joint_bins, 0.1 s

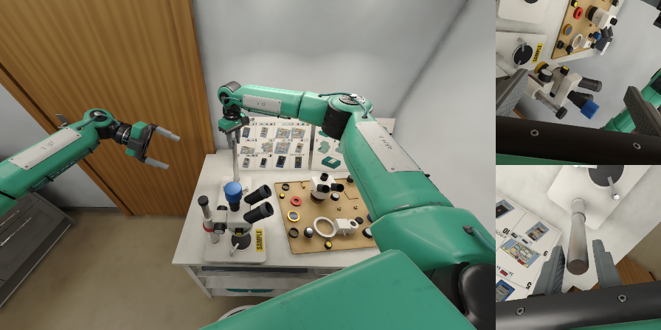R joints 96 24 -96 69 -84 89 -163, 726 -149 264, 0 0 -100, -47 88 0, 32. L joints 81 37 -76 76 -42 78 -150, 646 96 327, -29 -81 -50, 9 -55 83, 110. Torso joints 708. Base. Camera 137 -25 684, 70 -22 -68, -30 -95 0

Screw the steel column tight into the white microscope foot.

128 128 128 128 128 128 147 38 128 128 128 128 128 128 128 255 128 128 128 128
